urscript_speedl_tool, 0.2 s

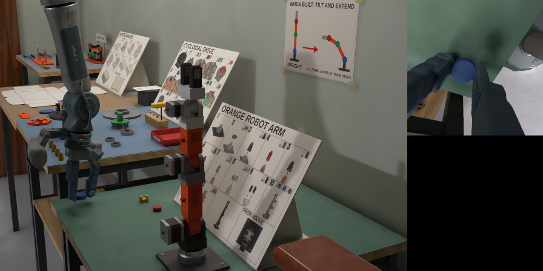R -343 534 1295, -12 99 -7, -78 -13 -61, 32. Base. Camera 567, 0 27 96, 100 0 0

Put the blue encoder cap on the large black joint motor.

speedl(in_tool([0.081, 0.208, -0.013, -0.61, -0.26, 0.65]), a=5)
rq_move(191)
set_base([0.000, 0.000, 0.00])
